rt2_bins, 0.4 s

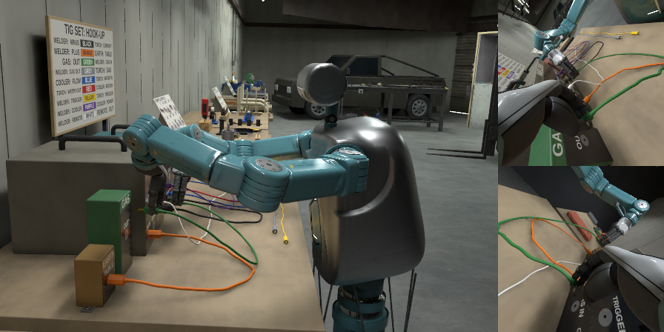R 567 49 922, 14 22 -97, -6 98 21, 11, tips 15 33 124, 24 58 125, 7 58 126. L 583 287 972, 10 0 -99, 0 100 0, 11, tips 15 -32 124, 24 -58 126, 7 -58 125. Base. Camera 313 1412 1324, 3 -98 -21, -100 -4 3

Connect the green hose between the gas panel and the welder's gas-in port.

0 128 128 128 128 128 128 255 128 128 128 128 128 128 128 128 128 134 127 106 128 128 128 255 128 128 128 128 128 128 128 128 128 128 128 128
